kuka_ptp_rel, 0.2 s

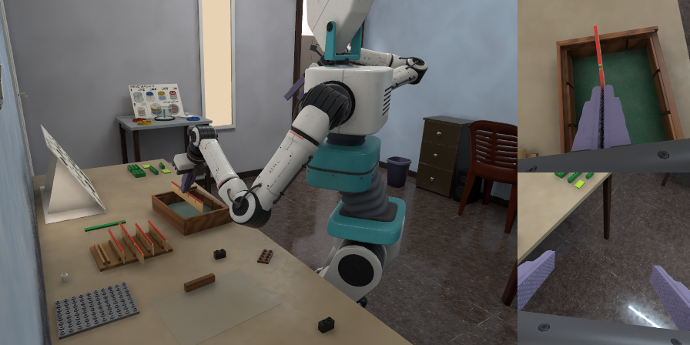R joints 73 124 -44 139 -74 62 31, 352 -401 377, 68 3 -73, -7 -99 -11, 128. L joints 26 22 -26 108 -149 85 6, 551 129 105, 51 -28 -81, -48 -88 0, 3. Torso joints 347. Base. Camera -183 1135 553, 39 -87 -30, -91 -42 1

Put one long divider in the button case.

L: PTP_REL {A1 0.65, A2 -0.08, A3 -2.28, A4 1.13, A5 -3.46, A6 1.02, A7 0.80}
L: GRIP(0.0)
